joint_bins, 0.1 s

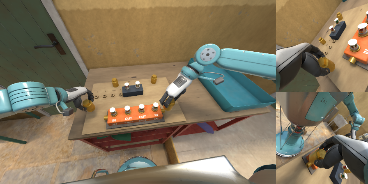R joints 98 62 -93 117 121 -68 -64, 373 -191 169, 0 0 -100, -37 93 0, 38, tips 15 20 124, 24 73 126, 6 73 125. L joints 92 68 -94 136 49 -62 58, 436 210 137, 0 0 -100, -94 34 0, 38, tips 15 -20 124, 24 -72 125, 7 -73 125. Torso joints 267. Base. Head -8 51. Camera 160 -10 535, 62 -8 -78, -13 -99 0

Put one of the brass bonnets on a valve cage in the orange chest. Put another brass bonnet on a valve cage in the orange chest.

127 118 129 122 131 122 119 61 128 128 128 128 128 128 128 128 128 132 124 126 129 130 127 129 61 128 128 128 128 128 128 128 128 128 129 128 128 128 128 128
